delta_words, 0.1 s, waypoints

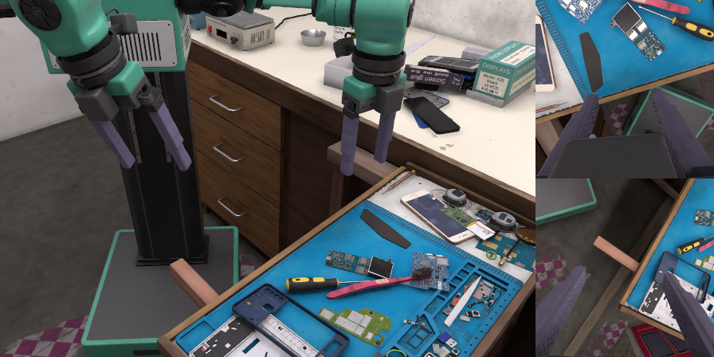R -152 339 527, 26 95 16, 92 -19 -34, 80. L 146 394 608, 0 100 1, -86 0 -52, 55. Camera 561, 0 58 82, 100 0 0

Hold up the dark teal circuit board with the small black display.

R right 16 down 17 away 5 tipaway 4 cw 7 tipright 4 L left 4 down 20 near 12 ccw 8
